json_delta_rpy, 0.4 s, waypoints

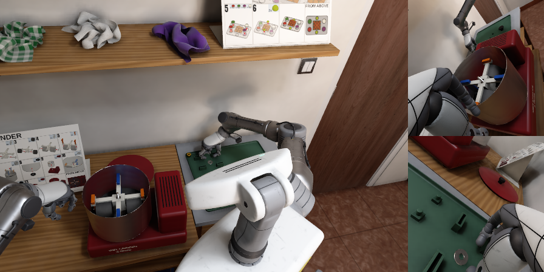R 597 -508 846, 0 2 -100, 44 90 2, 21, tips 15 25 122, 17 77 124, 6 47 80, -11 44 72. L 552 194 1128, 9 1 -100, -13 99 0, 10, tips 15 -32 134, 16 -70 136, 7 -46 80, -11 -43 71. Base. Camera -50 270 1915, 49 -55 -67, -69 -72 7

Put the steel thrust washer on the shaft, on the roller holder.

{"right": {"position": {"x": -12.5, "y": 4.4, "z": -19.5}, "rotation": {"roll": 0.3, "pitch": -0.5, "yaw": -0.4}, "thumb": {"thumb_x": 0.5, "thumb_y": 0.2, "thumb_z": 0.0}, "index": {"index_x": -0.2, "index_y": -0.4, "index_z": 0.1}, "middle": {"middle_x": 0.5, "middle_y": 0.0, "middle_z": 0.0}, "ring": {"ring_x": 0.0, "ring_y": 0.0, "ring_z": 0.3}}, "left": {"position": {"x": 0.2, "y": 0.1, "z": -0.2}, "thumb": {"thumb_x": -0.1, "thumb_y": -0.1, "thumb_z": 0.0}, "index": {"index_x": -0.2, "index_y": 0.4, "index_z": -0.1}, "middle": {"middle_x": 0.1, "middle_y": -0.3, "middle_z": -0.5}, "ring": {"ring_x": 0.0, "ring_y": 0.0, "ring_z": 0.1}}, "base": {"forward": 0.1, "left": 0.0, "turn_left": 0.0}}
